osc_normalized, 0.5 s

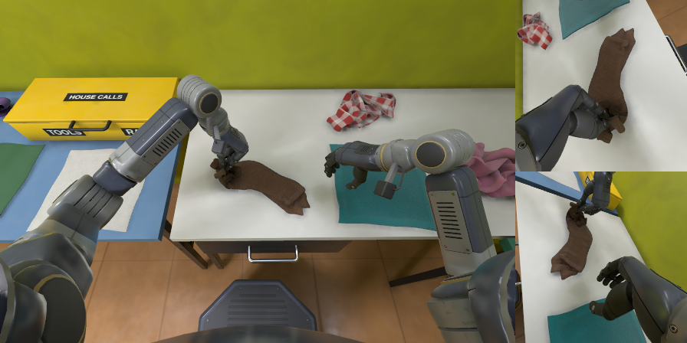R 402 -212 888, 0 0 -100, 70 71 0, 40, tips 15 19 125, 21 75 125, 4 74 125, -13 75 122, -28 77 109. L 467 88 854, -12 38 -92, -28 87 39, 0, tips 15 -39 124, 21 -51 126, 3 -48 125, -13 -47 122, -28 -49 110. Base. Head 0 58. Camera 102 -1 1404, 53 0 -85, 0 -100 0

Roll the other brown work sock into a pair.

[-0.001, -0.002, 0.000, 0.000, 0.000, 0.000, 0.16, 0.000, 0.000, 0.000, 0.000, 0.000, 0.000, 0.000, 0.000, 0.000, 0.000, 0.000, 0.000, 0.000, 0.000, 0.000, 0.062, -0.176, -0.034, 0.250, 0.078, -0.024, 1.00, 0.000, 0.000, 0.000, 0.000, 0.000, 0.000, 0.000, 0.000, 0.000, 0.000, 0.000, 0.000, 0.000, 0.000, 0.000, 0.000, 0.000, 0.000, 0.000, 0.000]
